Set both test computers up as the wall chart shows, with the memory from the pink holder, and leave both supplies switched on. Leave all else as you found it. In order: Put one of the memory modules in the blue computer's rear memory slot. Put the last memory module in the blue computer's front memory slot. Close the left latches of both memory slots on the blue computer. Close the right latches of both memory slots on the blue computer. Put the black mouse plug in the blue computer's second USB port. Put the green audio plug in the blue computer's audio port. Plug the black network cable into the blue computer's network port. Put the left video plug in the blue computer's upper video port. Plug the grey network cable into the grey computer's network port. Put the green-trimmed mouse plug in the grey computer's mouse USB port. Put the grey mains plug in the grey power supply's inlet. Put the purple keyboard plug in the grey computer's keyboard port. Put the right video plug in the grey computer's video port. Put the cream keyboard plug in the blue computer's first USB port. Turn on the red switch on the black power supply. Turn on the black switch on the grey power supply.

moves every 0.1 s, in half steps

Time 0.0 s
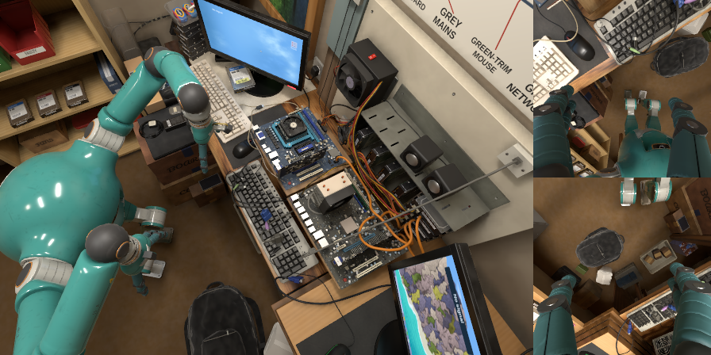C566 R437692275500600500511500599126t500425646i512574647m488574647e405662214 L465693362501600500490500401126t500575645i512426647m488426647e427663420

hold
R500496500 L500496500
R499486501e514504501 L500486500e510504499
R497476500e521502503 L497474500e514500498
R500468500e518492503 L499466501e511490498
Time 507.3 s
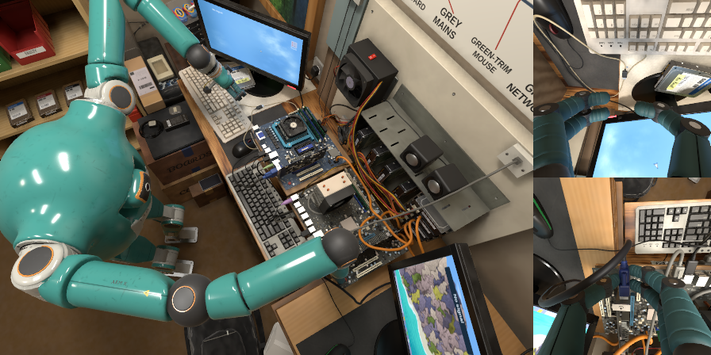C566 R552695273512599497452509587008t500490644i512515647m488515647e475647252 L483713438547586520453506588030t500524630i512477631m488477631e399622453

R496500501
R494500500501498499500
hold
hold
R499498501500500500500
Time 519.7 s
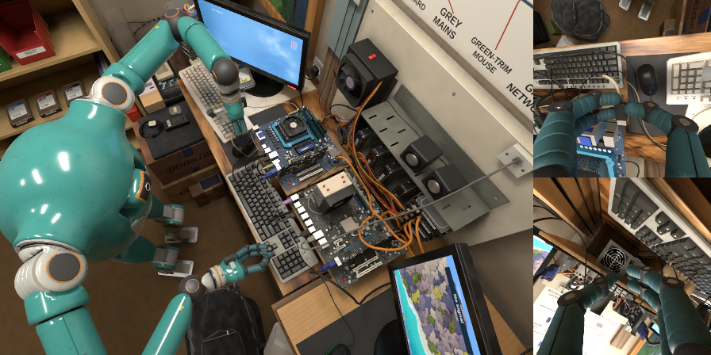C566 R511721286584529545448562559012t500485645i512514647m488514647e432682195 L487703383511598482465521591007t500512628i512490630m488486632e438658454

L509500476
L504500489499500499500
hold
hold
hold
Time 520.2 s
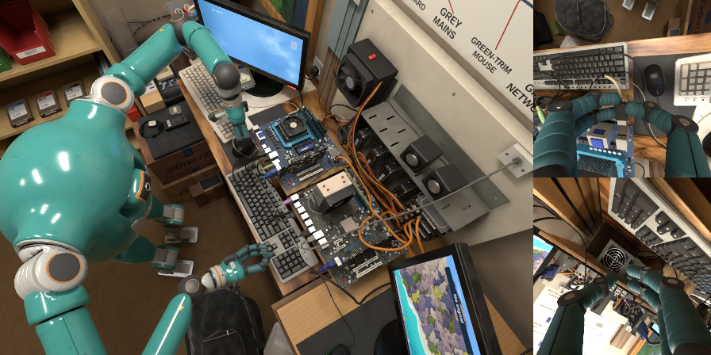C566 R511721286584529545448562559012t500485645i512514647m488514647e432681195 L488703380512597481466522591007t500512628i512490630m488486632e441660452

L505498503500502500500
L511496506
L514496507501502501500
L515494508501504501500
L510496505
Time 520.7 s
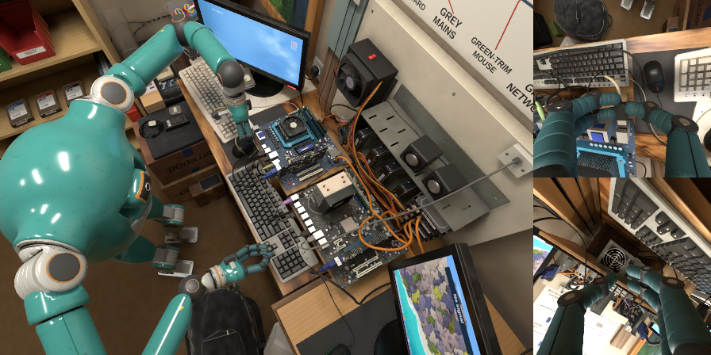C566 R511721286584529545448562559012t500485645i512514647m488514647e432682195 L491702381510598481467521592007t500512628i512490630m488486632e442660452

L504498502500500500500
hold
hold
hold
L501500501501500501500
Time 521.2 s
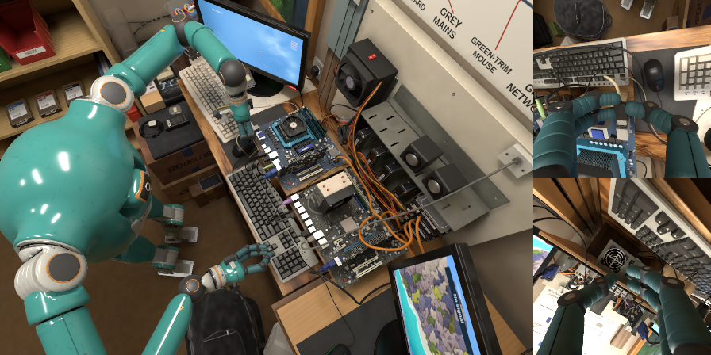C566 R511721286584529545448562559012t500485645i512514647m488514647e432681195 L491702381510598481467521592007t500512628i512491630m488486632e442660452

L505498503
L508500503t500494497
L510500505
L511500506
L510500505
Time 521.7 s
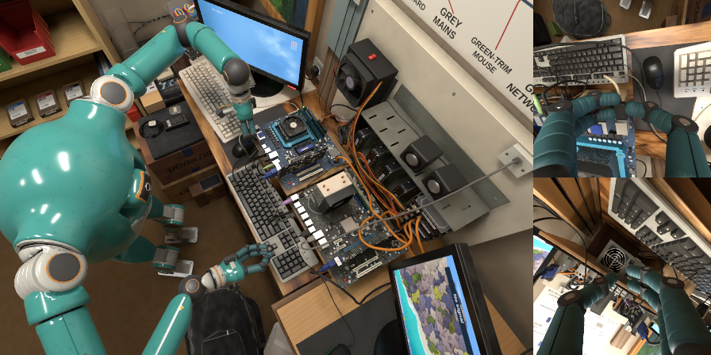C566 R511721286584529545448562559012t500485645i512514647m488514647e432681195 L494702383509598482468520592007t500512628i512491630m488486632e443660451

L510500505
L514500507
L500500500
hold
hold
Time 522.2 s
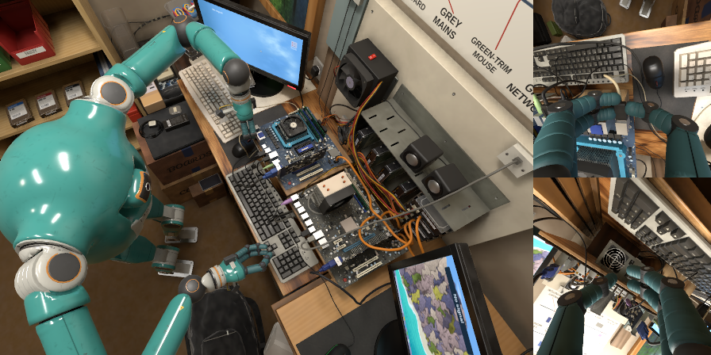C566 R511721286584529545448562559012t500485645i512514647m488514647e432681195 L494702383510598482468520592007t500512628i512491630m488486632e443660451

hold
hold
hold
L503500500
L505500503
L510500505
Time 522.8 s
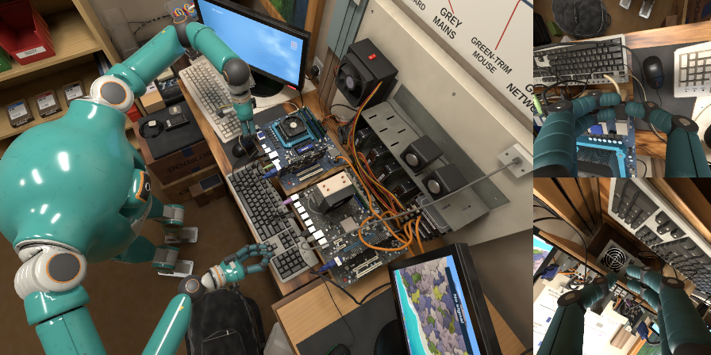C566 R511721286584529545448562559012t500485645i512514647m488514647e432682195 L494702383510598482467520592007t500512628i512491630m488486632e443660451

L514500507
L515500508
L519500510
L521500511
L501500501
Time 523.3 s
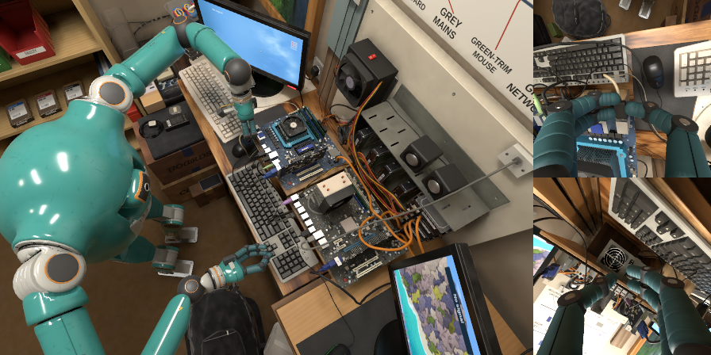C566 R511721285585528545448562559012t500485645i512514647m488514647e432681194 L494702383509598482468520593007t500512628i512490630m488486632e443661451

hold
hold
hold
hold
hold
hold
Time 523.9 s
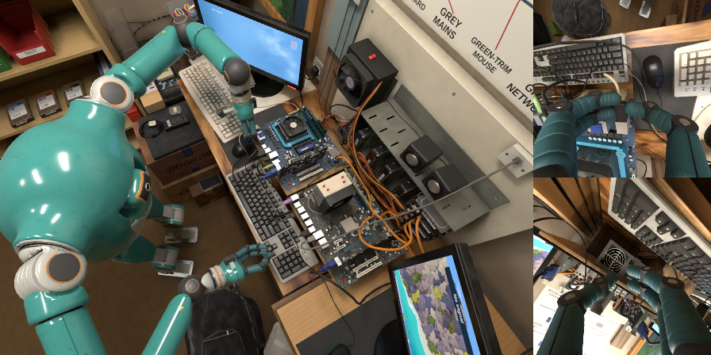C566 R511721286584529545448562559012t500485645i512514647m488514647e432681195 L494702383510598482468520592006t500512628i512491630m488486632e443660451

L499500499
L496500498
hold
Li500504498
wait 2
Lt500495497i500503497m500509495
Lt500500499i500498499m500503497
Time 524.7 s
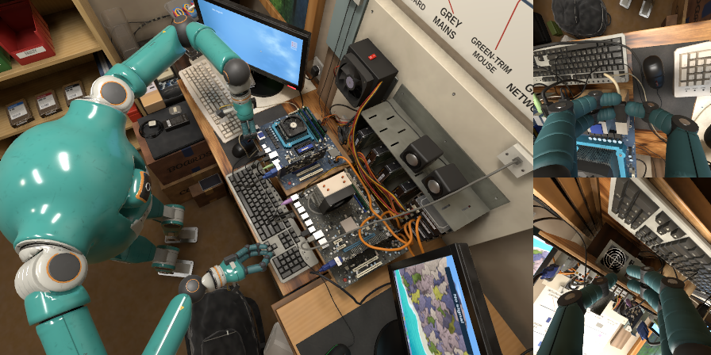C566 R511721286584529545448562559012t500485645i512514647m488514647e432681195 L494702383510598482467520592007t500512628i512491630m488485632e443660451

Lt500507501i500491500m500497498
Lt500510502i500489501m500494499
Lt500510502i500488501m500494499
Lt500505500i500489501
Li500489502
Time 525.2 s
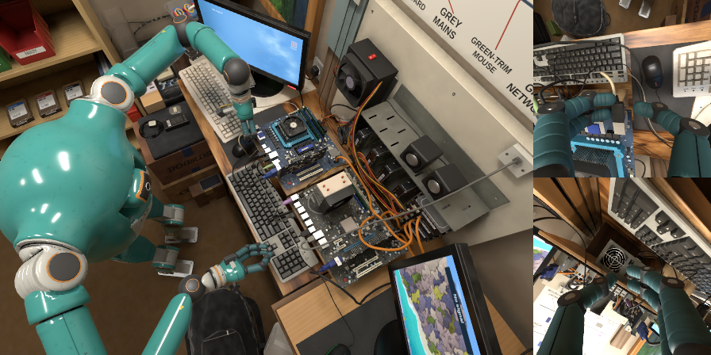C566 R511721286584529545448562559012t500485645i512514647m488514647e432681195 L494702384510598482467520592024t500522629i512484629m488479631e442660451

Li500489502m500500499
Li500489503m500501500
Li500488503
Li500488503
Li500487503
hold
Li500486504
hold
L501496492i500486504
L502494490i500485504
L504490489i500485504
L505488488
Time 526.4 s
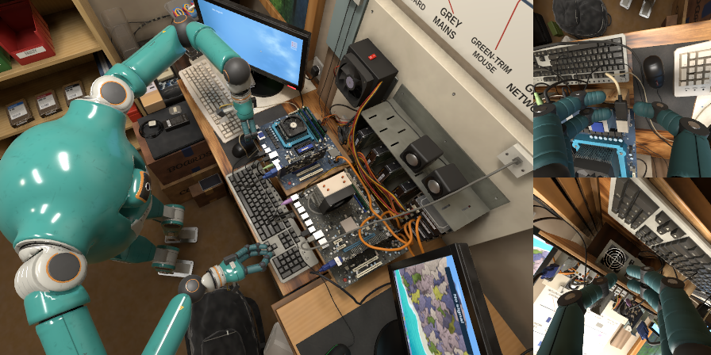C566 R511721286585529545448562559012t500485645i512514647m488514647e432681195 L494701383510598481468521592030t500522629i512472632m488479631e443660451

L503490495i500503500
L501492499i500510498
L501494499
Li500506498
hold
hold
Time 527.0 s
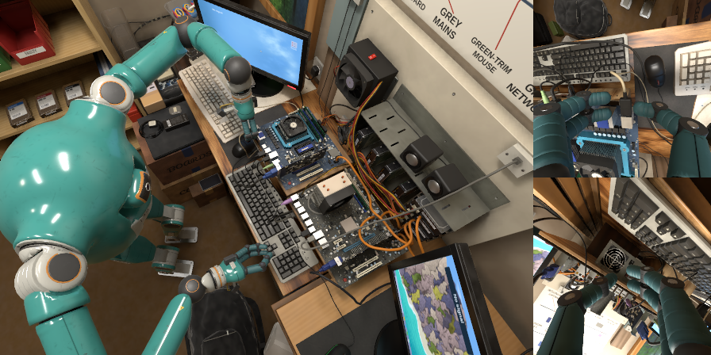C566 R511721286584529545448562559012t500485645i512514647m488514647e432682195 L495699382510598482467520592026t500522629i512478631m488479631e444660450

R503502503499498499500 L499492501
R507504507498494494500 L496486501
R510508515495490491500 L496476501
R514512519494488487500 L499466501499498499500
R520514525491484484500 L508460503496490496500
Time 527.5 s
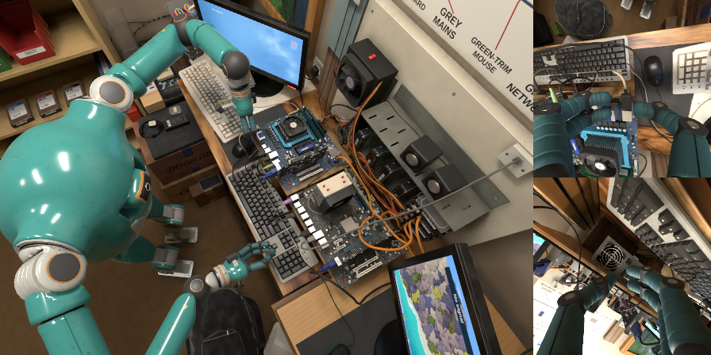C566 R514723289583525550448567553012t500485645i512514647m488514647e433685196 L494694382510598481467521592026t500522629i512479631m488479631e444658450

R522516528490482482500 L523458501495482491500
R524518530490480480500 L543458500491472487500
R522520528491480481500 L558460497487464482500
R524516527490482482500 L570462497483458478500
R524514527491484484500 L578460498480452475500
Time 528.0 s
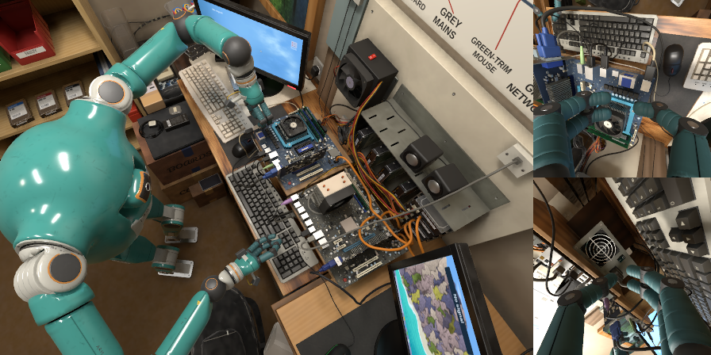C566 R520727297576516562453580537012t500485645i512514647m488514647e435694201 L507682382530593477446536576026t500522629i512479631m488479631e445656449

R523514525492488488500 L582456499477452477500
R521512524496492493500 L584454501476452479500
R520506522499496496500 L582452502474452480500
R519506521 L580452506471454480500
R520504520 L576450510471456480500e515498487
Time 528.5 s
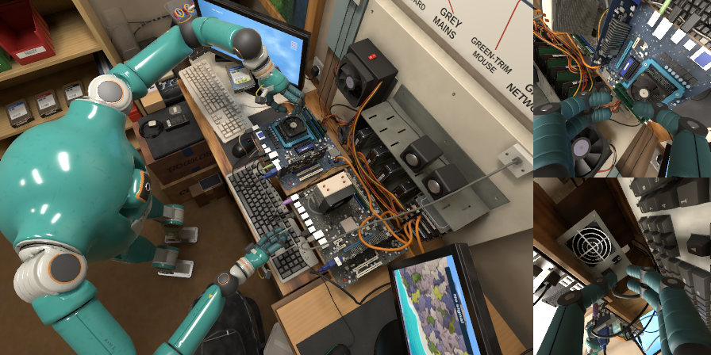C566 R526730303573514567456585530012t500485645i512514647m488514647e439701208 L530669382557578476430562535026t500522629i512479631m488479631e450656445

R521506521 L574450515469454480500e515498487
R519504521 L571452514467456481500e518502484
R517506519 L570456518466456482500
R519502518 L567452521466456482500
R515504516 L564454524464458484500
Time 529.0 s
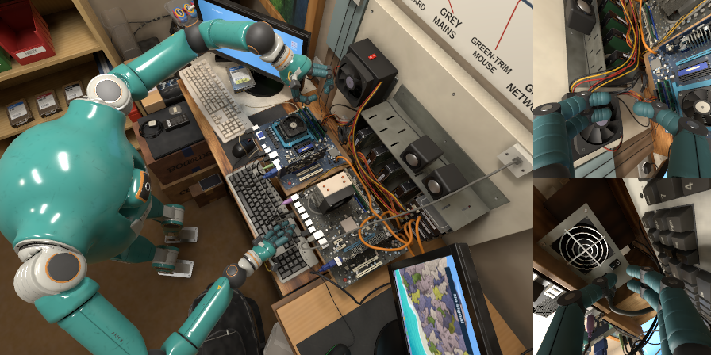C566 R531731308573514567456584531012t500485645i512514647m488514647e444703214 L549656386576562481436576488026t500522629i512479631m488479631e456657440

R511504509 L561456526461460483500
R507502507 L559460528461460483500
L558462529461460483500
L555466532461460483500
L553470533461460483500
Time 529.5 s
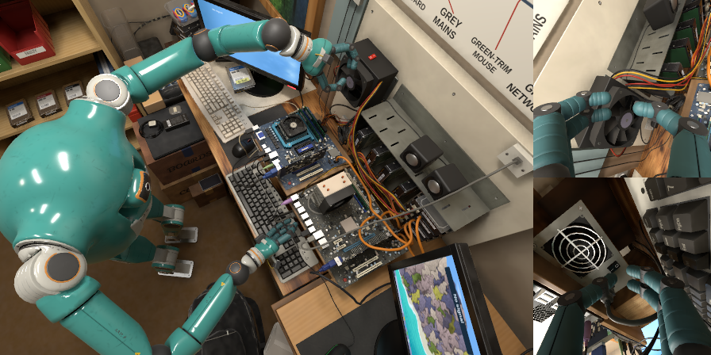C566 R533732311573514567456584531012t500485645i512514647m488514647e445703215 L567643395590544495463568436026t500522629i512479631m488479631e462659433

L550474533460462485500
L549478531459464483500
L549482531459464483500e523502466
L548488530459464483500e524502463
L545492527460464482500e525504459
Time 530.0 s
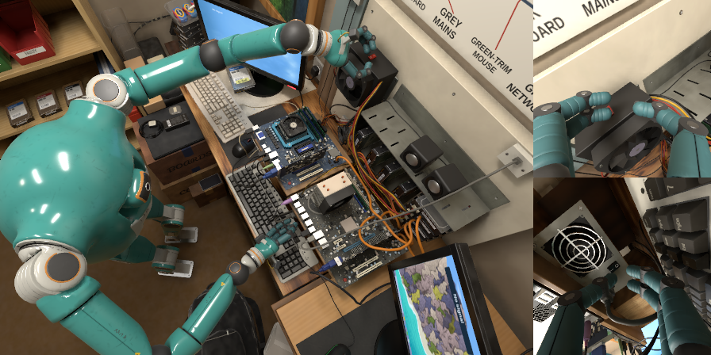C566 R533732311573514567456584531012t500485645i512514647m488514647e445703215 L581637404594532512499538408026t500522629i512479631m488479631e469660424

L542496524464468484500
L536500519470472487500
L523498514478480490500
L515502508486488493500
R500500500 L507500505493494495500
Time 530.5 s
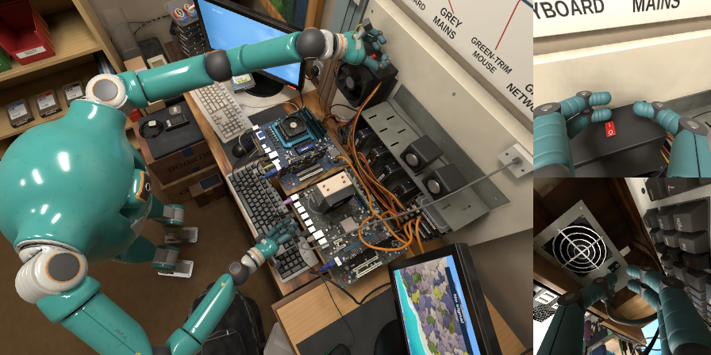C566 R533732311573514567456584531012t500485645i512514647m488514647e445703215 L589637409593527525522513403026t500522629i512479631m488479631e474660414

hold
hold
hold
L501516501
L504528502499500501500
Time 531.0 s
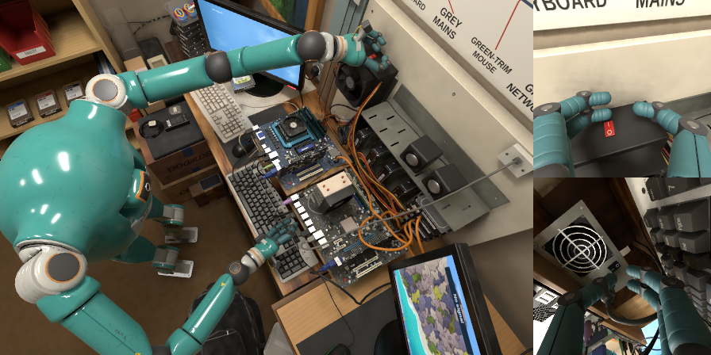C566 R533732311573514567456584531012t500485645i512514647m488514647e445703215 L590638409593526526524511404026t500522629i512479631m488479631e474661414

L504530502
R501500501 L500524500
R507502505499500499500 L500520500
R515506508496500498500 L501524501
R521504511 L503522503
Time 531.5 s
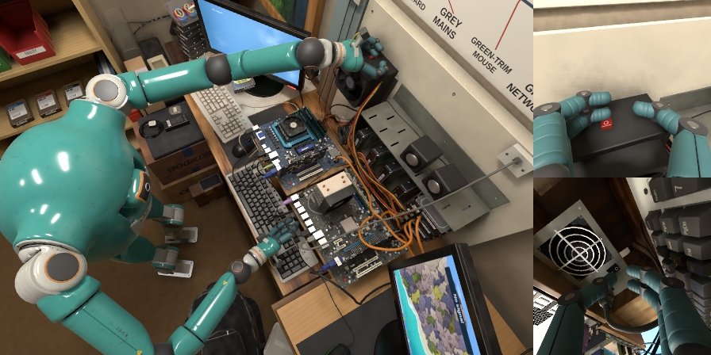C566 R535732312573514567457585529012t500485645i512514647m488514647e446703217 L590643409593526525523511403027t500522629i512479631m488479631e473664415

R521500511 L503522503500500503500
R516498510
R512496505 L505520503
R512494505 L505506503
R512494508t500496502 L503490503
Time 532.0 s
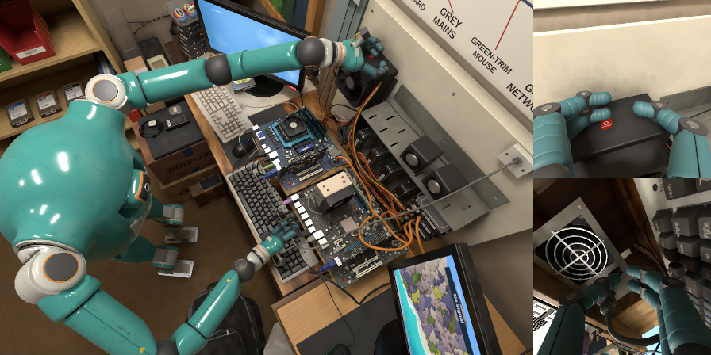C566 R537732313573515566457585529008t500489643i512514647m488514647e449703219 L590643409593527525523512403027t500522629i512479631m488478631e473664414

R511492506t500494503 L501474501m500502499
R507492505t500492504 L500466500
R497494500t500489505 L500478500m500501500
R485496495t500487505 Lm500499500
R477498489t500488505
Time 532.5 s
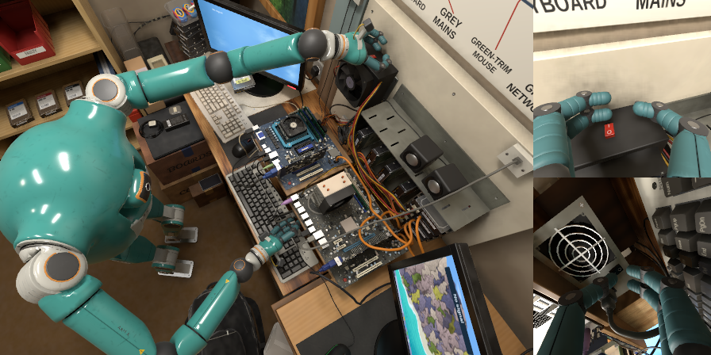C566 R535731312573515566457585529015t500482646i512514647m488514647e448702217 L590637409593527525523511403026t500522629i512479631m488480630e474660413

R472500487t500492503
R482502489t500502499
Rt500505498
R499500501t500505498
Rt500503499
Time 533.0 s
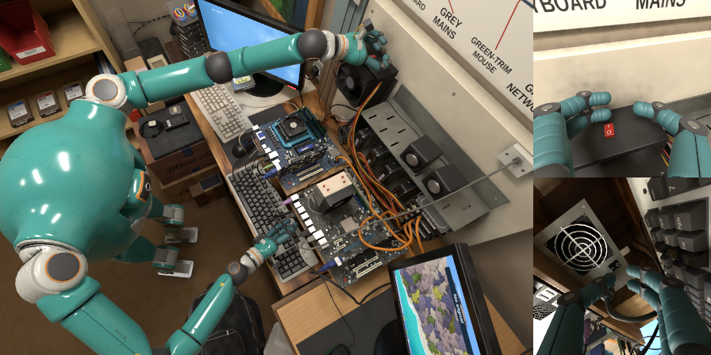C566 R532731310573515566457585529014t500483646i512514647m488514647e446702214 L590638409593527525523511403026t500522629i512479631m488479630e474660413

Rt500502499
hold
R503502500
R507502502
R510502505
R511500506
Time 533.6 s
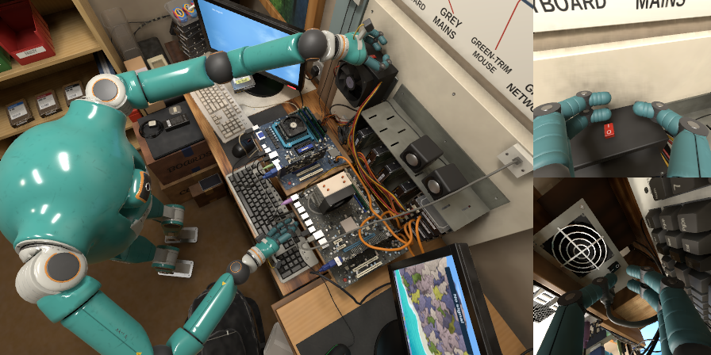C566 R533732311573515567457585529013t500485645i512514647m488514647e446702215 L590638409593527525523511403026t500522629i512479631m488479630e474660413

R511502504
R510502505501500501500
R508500503
R508498503
R508500503
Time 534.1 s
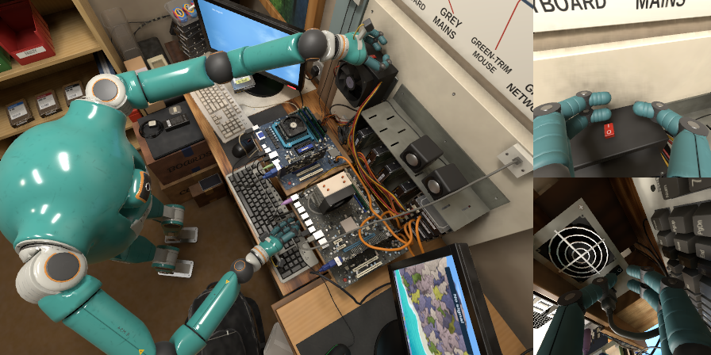C566 R536732312573515567456585530012t500485645i512514647m488514647e448703217 L590638409593527525523511403026t500522629i512479631m488479630e474660413

R507502505
R510500505
R510500505t500498501
R500500500t500496502
hold
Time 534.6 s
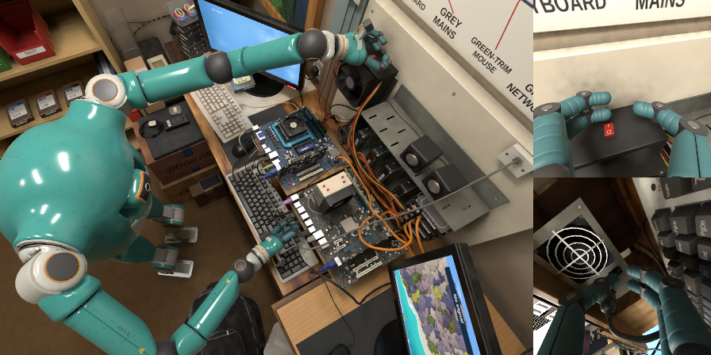C566 R536732312573514567456585530010t500487644i512514647m488514647e448703218 L590637409593527525523511403026t500522629i512479631m488479630e474660413

Rt500495502
Rt500495502
Rt500495502
Rt500494502
hold
R501494501
R503490503t500494502
R507490505t500494502
R510492505
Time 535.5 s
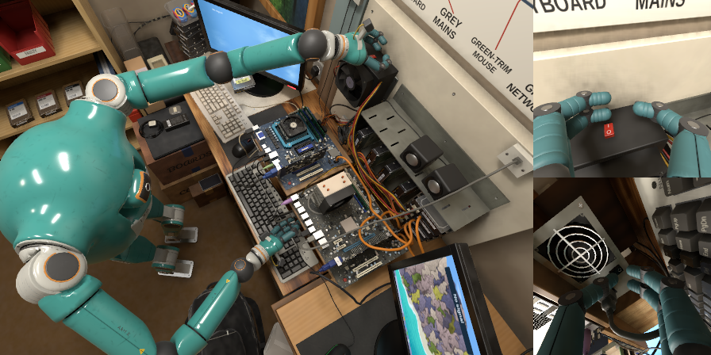C566 R536731312573515566456585530011t500486645i512514647m488514647e449702218 L590637409593527525523511403026t500522629i512479631m488479630e474660413

R511492506t500493502
R512496508
R514496509
R515498511
R518498511t500491504
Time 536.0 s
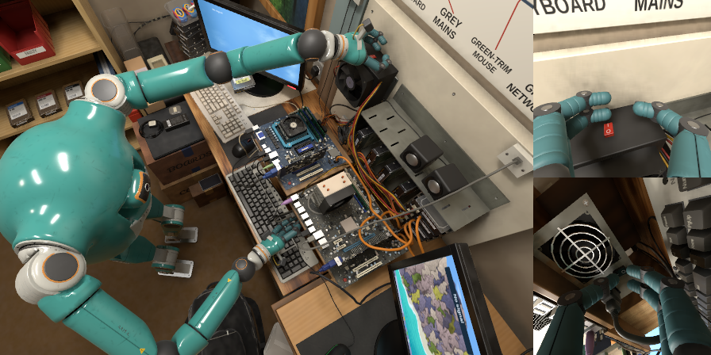C566 R537730313573514566456585530010t500487643i512514647m488514647e449701218 L590637409593527525523511403026t500522629i512479631m488479630e474660413

hold
R503502503t500489505
Rt500487506
Rt500490504
R504500504t500496502
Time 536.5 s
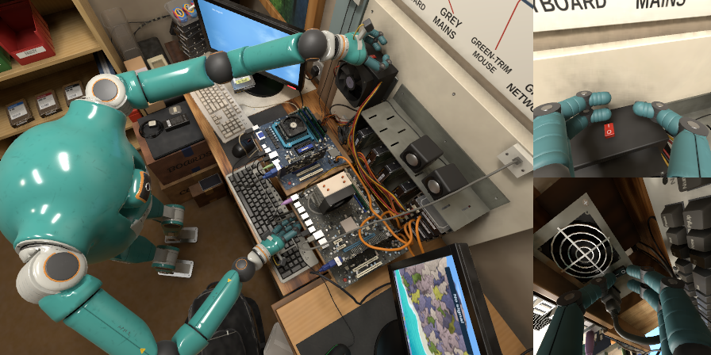C566 R537730313573514566456585530015t500483646i512514647m488514647e449701218 L590638409593527526523511403026t500522629i512479631m488479630e474660413

Rt500497501
hold
R502500506t500497501
R496500501t500497501
R486500496
R478506490t500499500
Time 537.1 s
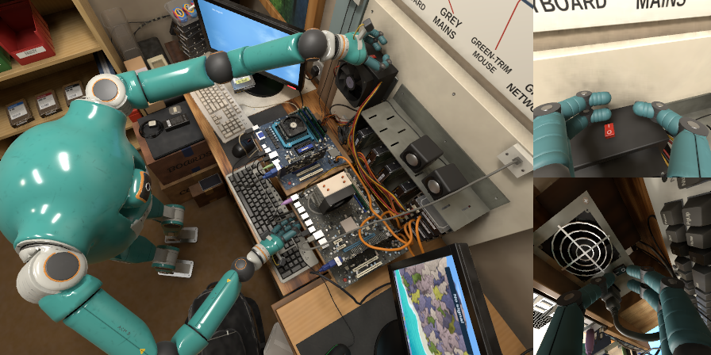C566 R536730313573514567456585530016t500481647i512514647m488514647e449701217 L590638410593527526523511403026t500522629i512479631m488479630e474660413

R474510486t500503499
R485506489
R496502496t500503499
hold
hold
R493500495 L487498498505504503500t500504500i500497500m500496500
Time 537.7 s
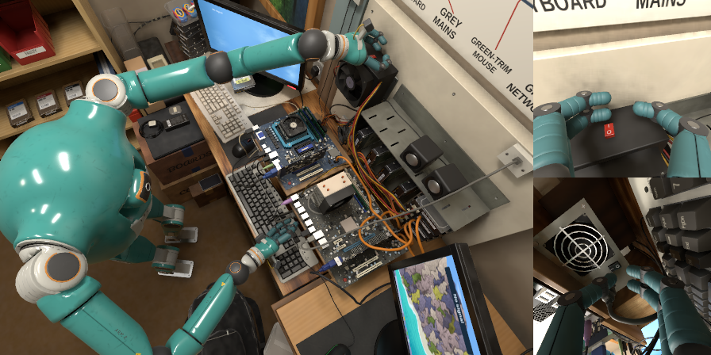C566 R533731311573515567456585530013t500484646i512514647m488514647e446702215 L590638409593527525523511403026t500522629i512479631m488479630e474660413

R488498489499500499500 L473498494511508509500t500507500i500493500m500493500
R480496480 L454498493519512515500
R473496473 L436502488527518522500
R464494465 L418508482534524529500
R460490461t500496500i500504500m500504500 L408514480539528532500e464490559
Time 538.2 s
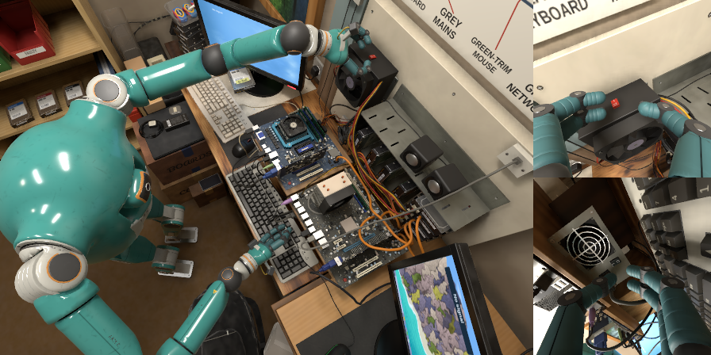C566 R526730304573515566457585529013t500484646i512514647m488514647e440700208 L576638406591537519506534406040t500529629i512472631m488472630e469661423

R454490458t500492500i500509500m500509500 L402520480539532532500e459488560
R452486455 L401528481539536532500e458490556
R448484450 L402534480538538531500e458490553
R444480448501500501500t500497500i500503500 L402534480536538529500
R441476448504506507500t500494500i500506500m500506500 L402536480536540529500
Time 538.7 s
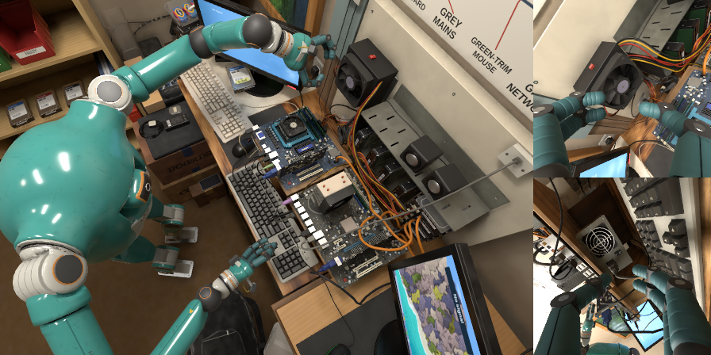C566 R514727293573515566456585529029t500476646i512522647m488523647e426695196 L551646401584554510469560426040t500529629i512472631m488472630e458659439

R441468451508514512500m500505500 L402532480534542526500
R442468455513522518500 L402536480532544525500
R442468458516528524500 L402536480532546525500
R447470464515530526500 L402536480530548525500
R455476473514526525500 L406536479527548522500
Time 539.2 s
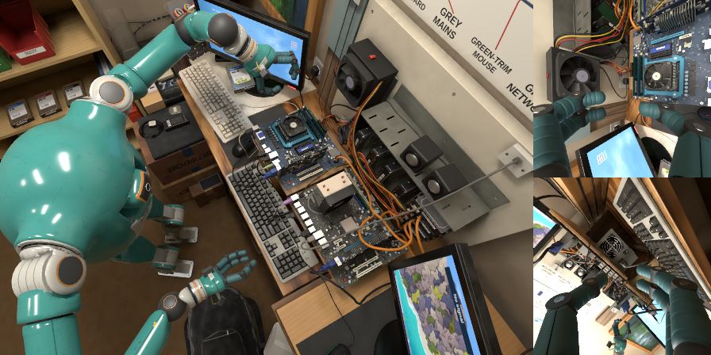C566 R496717279583523552450572548040t500471646i512528647m488528647e416677187 L521657395570572497430567474040t500529629i512472631m488472630e445656449

R470488497509516519500e470518497 L422532484522542518500
R485494510505508509500e444590506 L437526486516534515500
R492492494504506504500e411616514 L444522488513532512500
R493490474503506503500e416582513 L437524486515536511500
R497492479501504499500 L418530482518544514500
